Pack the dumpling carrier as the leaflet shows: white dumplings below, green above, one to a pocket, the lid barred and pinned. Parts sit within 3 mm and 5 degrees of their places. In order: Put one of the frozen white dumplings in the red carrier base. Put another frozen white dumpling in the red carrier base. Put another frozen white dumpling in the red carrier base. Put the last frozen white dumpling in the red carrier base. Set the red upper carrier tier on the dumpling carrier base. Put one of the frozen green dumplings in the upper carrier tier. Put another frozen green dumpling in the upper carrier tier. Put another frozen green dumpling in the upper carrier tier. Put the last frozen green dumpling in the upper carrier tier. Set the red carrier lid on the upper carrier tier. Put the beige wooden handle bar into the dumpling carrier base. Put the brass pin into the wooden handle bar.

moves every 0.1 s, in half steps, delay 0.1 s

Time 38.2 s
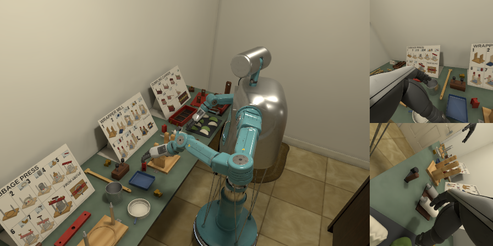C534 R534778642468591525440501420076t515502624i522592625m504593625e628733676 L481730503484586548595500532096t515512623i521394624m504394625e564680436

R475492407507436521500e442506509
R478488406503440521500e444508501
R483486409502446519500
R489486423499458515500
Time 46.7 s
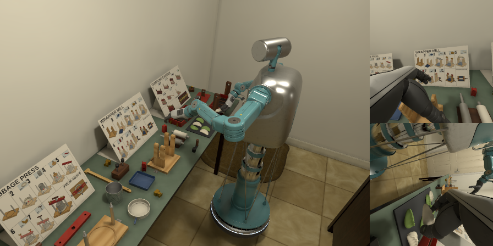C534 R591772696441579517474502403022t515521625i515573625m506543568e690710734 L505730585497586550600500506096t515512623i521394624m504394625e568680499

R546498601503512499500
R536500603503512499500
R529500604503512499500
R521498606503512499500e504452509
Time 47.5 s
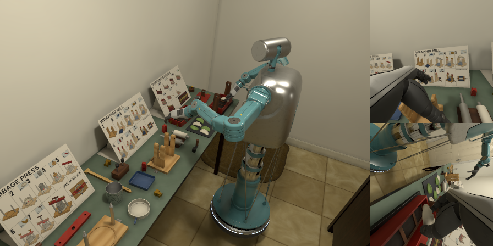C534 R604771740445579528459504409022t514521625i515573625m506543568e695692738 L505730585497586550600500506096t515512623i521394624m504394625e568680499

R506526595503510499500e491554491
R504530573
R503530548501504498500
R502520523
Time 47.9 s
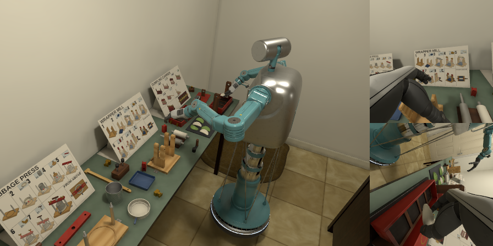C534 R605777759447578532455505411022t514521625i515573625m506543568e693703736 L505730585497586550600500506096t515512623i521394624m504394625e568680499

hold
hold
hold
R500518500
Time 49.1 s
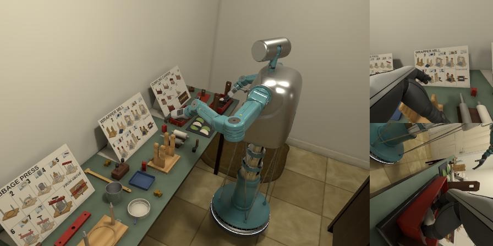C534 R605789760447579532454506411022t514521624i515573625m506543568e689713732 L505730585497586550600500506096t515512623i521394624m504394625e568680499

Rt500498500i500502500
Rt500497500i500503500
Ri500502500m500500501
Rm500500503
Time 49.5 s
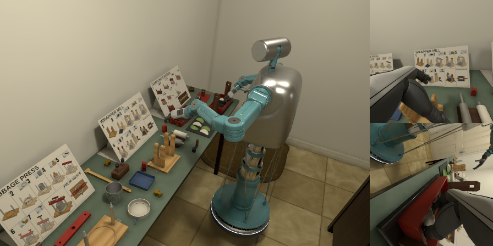C534 R605789760448579532454506411025t514519625i515575625m506543568e689713732 L505730585497586550600500506096t515512623i521394624m504394625e568680499

R500496500499500502500t501500500m500500504
R501478503493502505500m500500504
R501462503487502507500m500500503e508480506
R498460495489502504500
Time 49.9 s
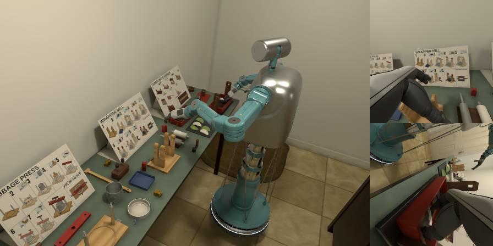C534 R605786760446578530453502412027t515518625i515576625m506543573e690711733 L505730585497586550600500506096t515512623i521394624m504394625e568680499

R492466485
R481480466
R473496451m500500501
R474514449
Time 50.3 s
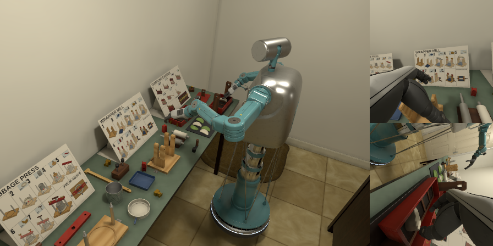C534 R602780755446579528452498412027t515518625i515576625m506543574e692708734 L505730585497586550600500506096t515512623i521394624m504394625e568680499

R479526458
R488532479
R497530496
R507522513
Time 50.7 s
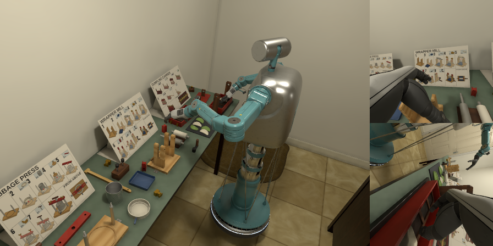C534 R599785748445579528452498412027t515518625i515576625m506543574e691711733 L505730585497586550600500506096t515512623i521394624m504394625e568680499

R511510523
R513504524
R511504519
Re499498502
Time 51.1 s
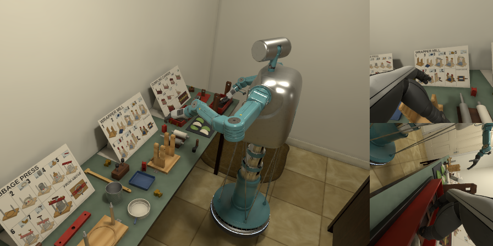C534 R601788752445579528453498412027t515518625i515576625m506543574e690714731 L505730585497586550600500506096t515512623i521394624m504394625e568680499

hold
R500500500
hold
R500498500
R499484497
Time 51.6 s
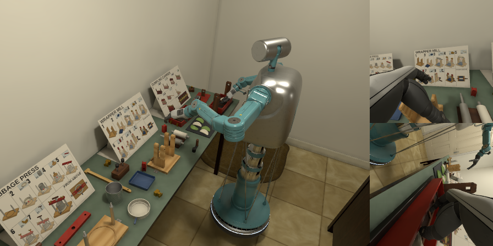C534 R601788753445579528452498412027t515518625i515576625m506543574e690714732 L505730585497586550600500506096t515512623i521394624m504394625e568680499

R496466494t500498500i500501500
R491446496
R483432498500502500500e506444523
R460424500498512499500e492438530
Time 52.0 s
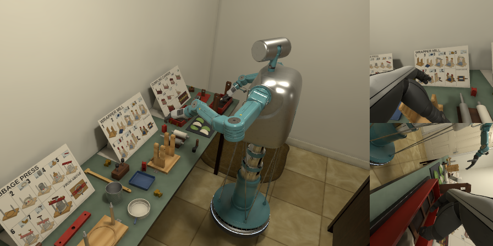C534 R600779752446579528452498412029t515516625i515577625m506543574e692706735 L505730585497586550600500506096t515512623i521394624m504394625e568680499

R438428498497522496500e477450529
R436446499496532494500
R444464501495538493500
R449472499492540494500
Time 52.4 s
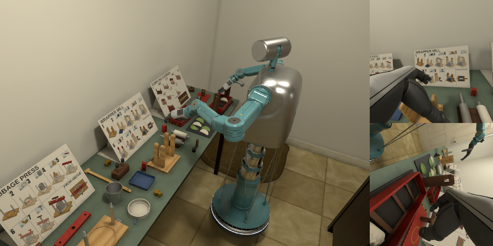C534 R590767753452581535440499420029t515516625i515577625m506543574e688698739 L505730585497586550600500506096t515512623i521394624m504394625e568680499

R449476499491540496500e468502511
R447482498491542496500e464520504
R445484499492544494500e461540498
R442490500492550494500
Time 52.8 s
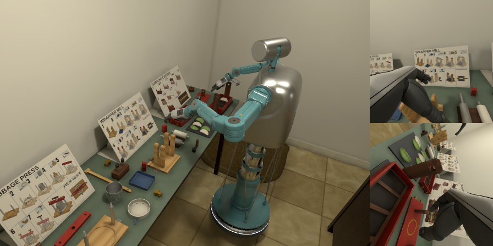C534 R578762753469585542417498444029t515516625i515577625m506543574e679702741 L505730585497586550600500506096t515512623i521394624m504394625e568680499

R432496502489560495500
R425502498488568496500
R424510491486572497500
R431518486485574499500
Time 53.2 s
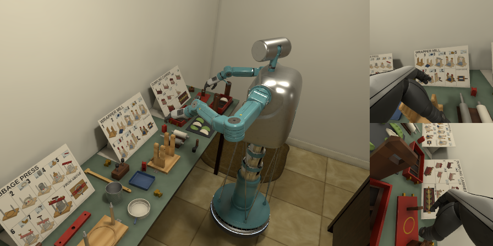C534 R565762752492590544401499484029t515516625i515577625m506543574e661719735 L505730585497586550600500506096t515512623i521394624m504394625e568680499

R439526479486572502500
R450532470486572502500
R462538461487572504500
R470538453487572507500
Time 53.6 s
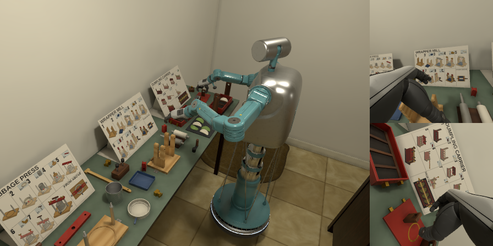C534 R554767748509594534405499530029t515516625i515577625m506543574e645728726 L505730585497587550600500506096t515512623i521394624m504394625e568680499

R479540447487570507500
R490538444488570510500
R498534441490570511500
R505530440492570512500
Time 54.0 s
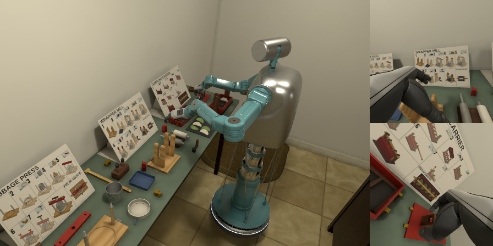C534 R549775735517597515437499578029t515516625i515577625m506543574e629736708 L505730585497586550600500506096t515512623i521394624m504394625e568680499

R512528436493570514500
R516526432495570515500e475514438
R522522428497572514500
R527520424497570514500
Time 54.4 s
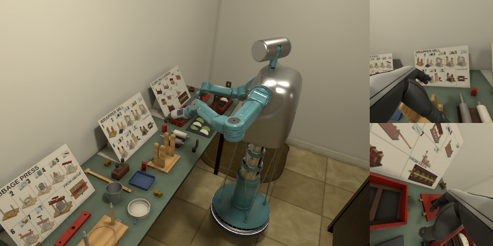C534 R552781721511599503484499599029t515516625i515577625m506543574e623740694 L505730585497586550600500506096t515512623i521394624m504394625e568680499

R530518421500566513500
R532514427503558513500e496510449
R528508440502546510500
R520504461502530505500
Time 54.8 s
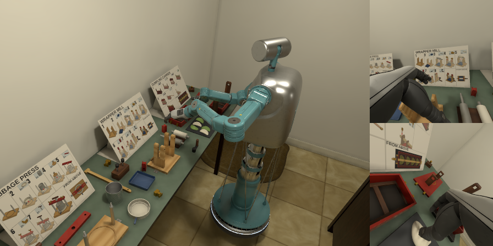C534 R557784706503600500526499597029t515516625i515577625m506543574e622742684 L505730585497586550600500506096t515512623i521394624m504394625e568680499

R510504480499514502500e500504473
R503502495500504500500e500504487
hold
hold
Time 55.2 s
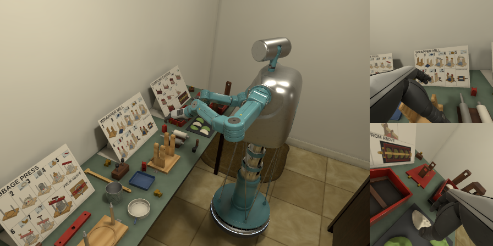C534 R560785701500600500539500592029t515516625i515577625m506543574e622743679 L505730585497586550600500506096t515512623i521394624m504394625e568680499

hold
R500516500e501498507
R499532502498498499500e504498515
R501536503e502498519
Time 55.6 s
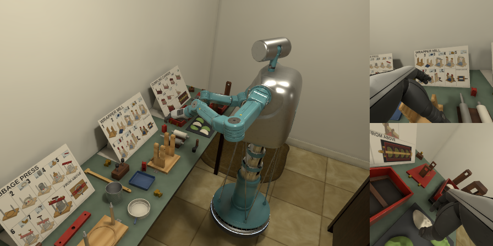C534 R560788701500600500538500592029t515516625i515577625m506543574e622743680 L505730585497586550600500506096t515512623i521394624m504394625e568680499

R499530502e502498519
R500522500e499498515
R500518500e499498511
hold
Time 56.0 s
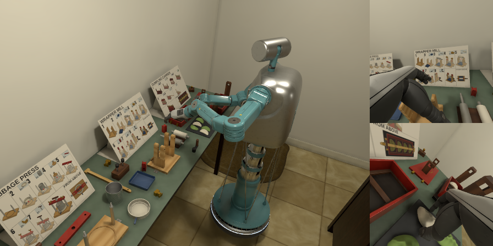C534 R560793701501600500538500592029t515516625i515577625m506543574e622742683 L505730585497586550600500506096t515512623i521394624m504394625e568680499

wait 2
Ri501501500
Rt501503500i501497500
Rt500506500i500495500
Ri500495500
Rt500505500i500495500
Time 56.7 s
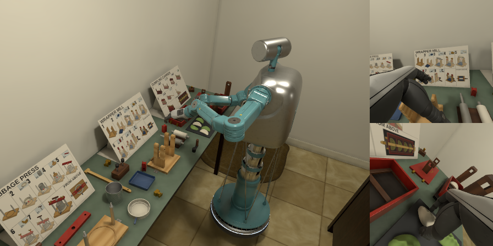C534 R559793701500600500538500592026t515519625i515575625m506543574e622742684 L505730585497586550600500506096t515512623i521394624m504394625e568680499

Rt500505500i500495500
Rt501500500i500499500
Rt501504499i501496499m500500498
R500502500m500500497
Rt500505499i500495499m500500497
Rm500500497
R500500500
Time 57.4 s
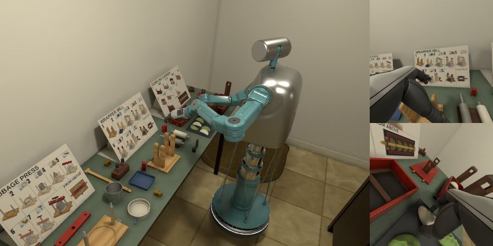C534 R559793701500600500538500592022t515521624i515573625m506543571e622742684 L505730585497586550600500506096t515512623i521394624m504394625e568680499

R502492501m500500497
R502482501
R499466502
R498450508500498500500e501502485
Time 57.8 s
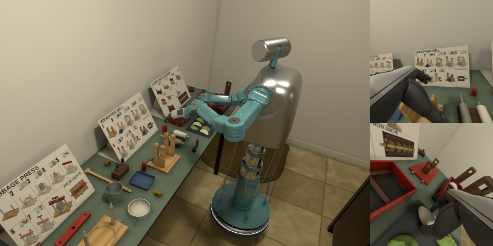C534 R560790701500600500538500592022t515521624i515573625m506543568e622742684 L505730585497586550600500506096t515512623i521394624m504394625e568680499

R496438534500488500500e506504492
R496438556500476500500e512502521
R491446572503456499500
R487456570503440499500
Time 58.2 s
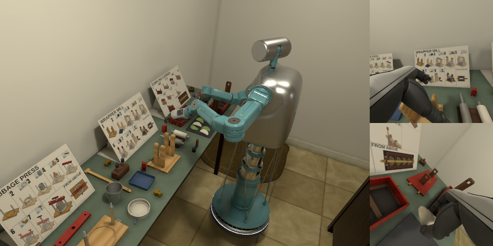C534 R559778710500600500526500597022t515521624i514573625m506543568e624743685 L505730585497586550600500506096t515512623i521394624m504394625e568680499

R486464564502430501500
R487472561502428501500
R488478559502430501500
R489480557500430500500
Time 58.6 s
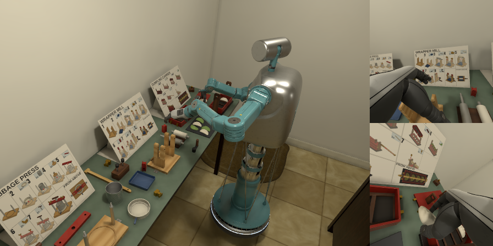C534 R556771725500600501470499595022t515521624i514573625m506543568e634742703 L505730585497586550600500506096t515512623i521394624m504394625e568680499

R492482556500430500500
R496484556501430503500
R501486556501430503500
R504490554500428500500
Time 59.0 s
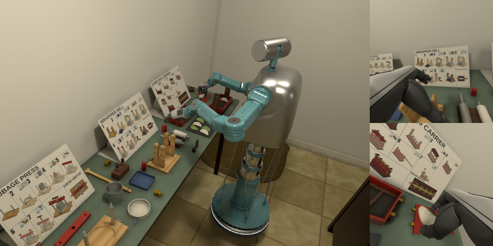C534 R554767735499600502431498573022t515521624i514573625m506543568e642738714 L505730585497586550600500506096t515512623i521394624m504394625e568680499

R513496551500430500500
R521500547499430502500
R537508534499430502500
R547512519499430502500
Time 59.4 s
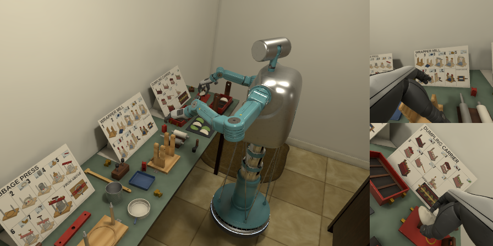C534 R559767746498600501403497523022t515521624i514573625m506543568e654728728 L505730585497586550600500506096t515512623i521394624m504394625e568680499

R552518504499430502500
R552518490499430502500
R552520481499430502500
R553522475497428501500
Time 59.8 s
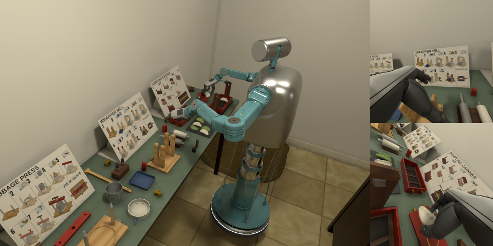C534 R570771745496600500404496472022t515521624i514573625m506543568e662723733 L505730585497586550600500506096t515512623i521394624m504394625e568680499

R553520470497428501500
R553520466500428500500
R553522462500432500500
R553520462498436499500
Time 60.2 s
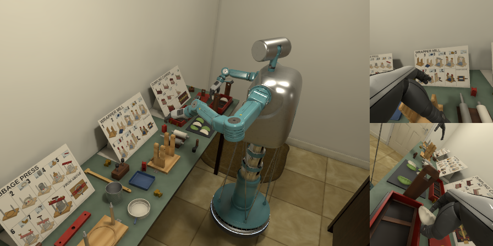C534 R581775738496600497430495429022t515521624i514573625m506543568e663722733 L505730585497586550600500506096t515512623i521394624m504394625e568680499

R545518464498448499500
R534512472500464500500
R519508485500482500500
hold
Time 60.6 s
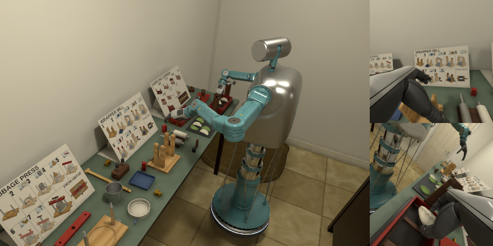C534 R588778732497600496452495413022t515521624i514573625m506543568e663722733 L505730585497586550600500506096t515512623i521394624m504394625e568680499

hold
R498500499498500499500
hold
hold
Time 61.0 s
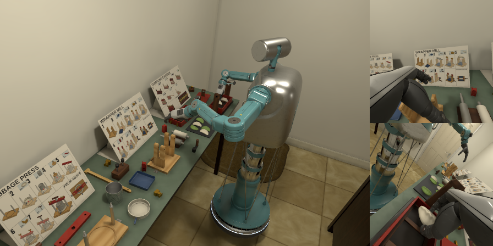C534 R589778732497600495453494412022t515521624i514573625m506543568e663722733 L505730585497586550600500506096t515512623i521394624m504394625e568680499

R501516498
R501534498501498498500t499504500i502495500
R501542498
R500536500
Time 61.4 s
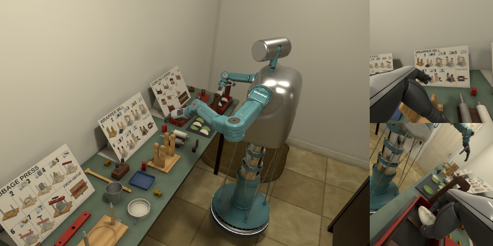C534 R589784732498600495453495412022t514521625i516573625m506543568e662724731 L505730585497586550600500506096t515512623i521394624m504394625e568680499

R500530500
R502522501t500504499i500497499
R500512500t500501500i500499500
Rt500499500i500501500
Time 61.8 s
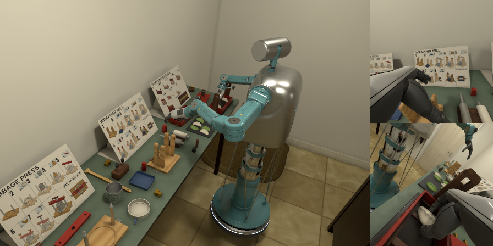C534 R589788732498600495453495412022t514521625i516573625m506543568e661726730 L505730585497586550600500506096t515512623i521394624m504394625e568680499

Rt500498500i500501500
Rt500496500i500503500m500500501
Rt501497500m500500503
Ri499502500m500500504
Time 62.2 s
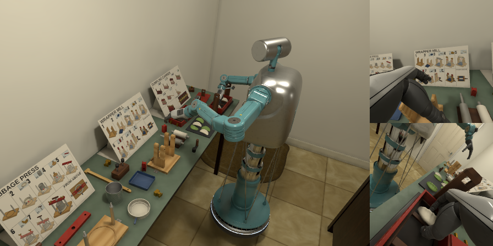C534 R589789732498600495453495412026t514518625i516575625m506543569e660726730 L505730585497586550600500506096t515512623i521394624m504394625e568680499

Rm500500504
R500496500502500501500m500500503
R501480498508502497500
R501464498513502493500
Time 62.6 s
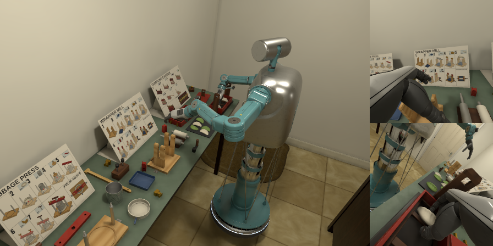C534 R589788732498600496453496412027t515518625i515576625m506543573e661726730 L505730585497586550600500506096t515512623i521394624m504394625e568680499

R504460504
R508466515
R518482536500500500500
R526496551
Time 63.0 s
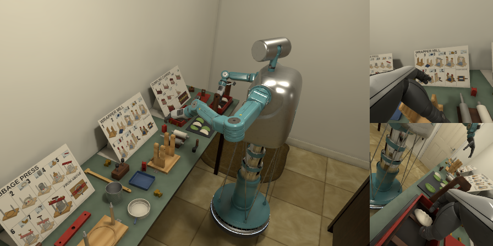C534 R591780735501600502453502412027t515518625i515576625m506543574e664722733 L505730585497586550600500506096t515512623i521394624m504394625e568680499

R528510552
R521522542
R512530521
R503530504
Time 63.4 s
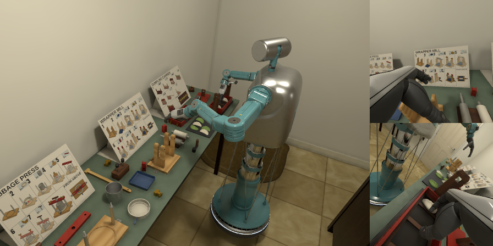C534 R595784744501600501452501412027t515518625i515576625m506543574e663721734 L505730585497586550600500506096t515512623i521394624m504394625e568680499

R495522488
R489512481
R488506479
R489504481
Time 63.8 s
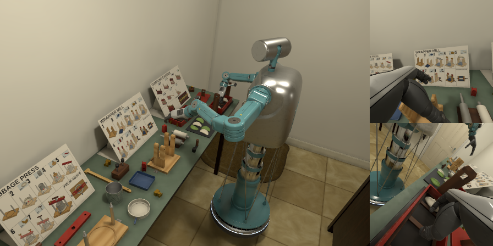C534 R594787741501600501452502412027t515518625i515576625m506543574e663723733 L505730585497586550600500506096t515512623i521394624m504394625e568680499

R495504488
hold
R500500500
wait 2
R499500497
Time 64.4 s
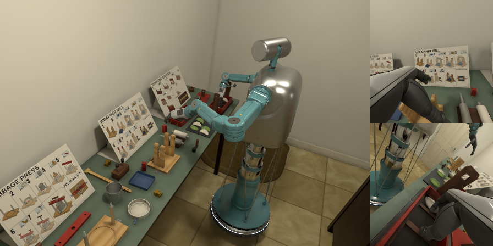C534 R593788739501600501453502412027t515518625i515576625m506543574e662724732 L505730585497586550600500506096t515512623i521394624m504394625e568680499

R498500495
R498500495
hold
hold
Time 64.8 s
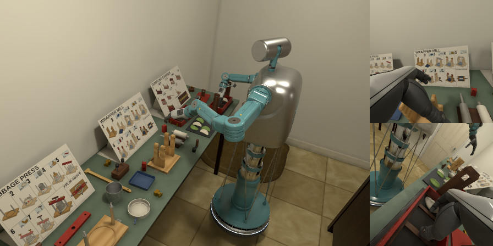C534 R593788738501600502452502412027t515518625i515576625m506543574e662724732 L505730585497586550600500506096t515512623i521394624m504394625e568680499

hold
R503484504
R504466506t500498500i500502500
R498442508
R487426507
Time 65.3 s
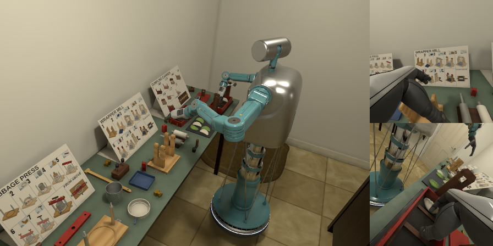C534 R593784739501600502452502412027t515517625i515576625m506543574e663723733 L505730585497586550600500506096t515512623i521394624m504394625e568680499

R465420507
R442422500
R423438479500500500500t501500500
R416458458503498504500
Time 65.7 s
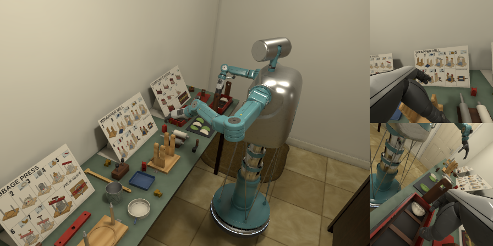C534 R586768740501600502453502412029t514516625i515577625m506543574e659718736 L505730585497586550600500506096t515512623i521394624m504394625e568680499

R419480435506496510500
R425496422507496517500
R434508413508494520500
R443516409509494522500
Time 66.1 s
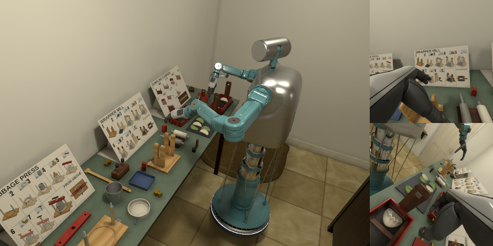C534 R569763728495600505454502411029t515516625i515577625m506543574e647721733 L505730585497586550600500506096t515512623i521394624m504394625e568680499

R451524406510494525500
R457528403512492526500
R462532401511492528500
R467536401509492527500
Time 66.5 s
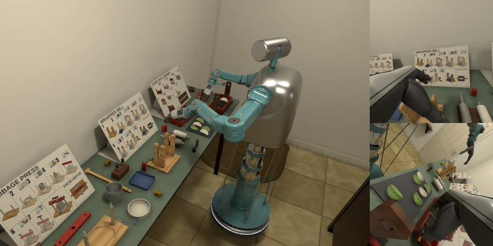C534 R556768706475596513459502409029t515516625i515577625m506543574e645730724 L505730585497586550600500506096t515512623i521394624m504394625e568680499

R474540400508492524500
R478542402508492524500
R479546407507494521500
R482548415506496519500
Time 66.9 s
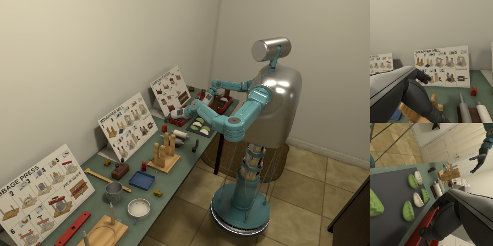C534 R549776685458589517464501407029t515516625i515577625m506543574e644739714 L505730585497586550600500506096t515512623i521394624m504394625e568680499

R487542436503496513500
R490534457501498507500
R495520479
hold
